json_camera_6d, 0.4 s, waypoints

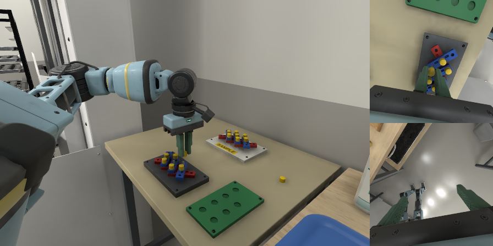R 102 219 -317, 2 93 36, 1 36 -93, 110. L -1 85 625, 2 93 37, -81 23 -54, 15. Base. Camera 388, -2 -93 -36
{"right": {"position": [0.102, 0.219, -0.317], "rotation": [1.000, -0.020, 0.001, 0.008, 0.361, -0.932], "gripper": 0.110}, "left": {"position": [-0.001, 0.085, 0.625], "rotation": [0.584, 0.288, -0.759, -0.812, 0.226, -0.538], "gripper": 0.015}, "base": [0.000, 0.000, 0.000]}

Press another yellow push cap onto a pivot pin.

{"right": {"position": [0.103, 0.219, -0.316], "rotation": [1.000, -0.019, 0.001, 0.008, 0.361, -0.933], "gripper": 0.110}, "left": {"position": [-0.005, 0.086, 0.626], "rotation": [0.591, 0.281, -0.756, -0.807, 0.220, -0.548], "gripper": 0.000}, "base": [0.000, 0.000, 0.000]}
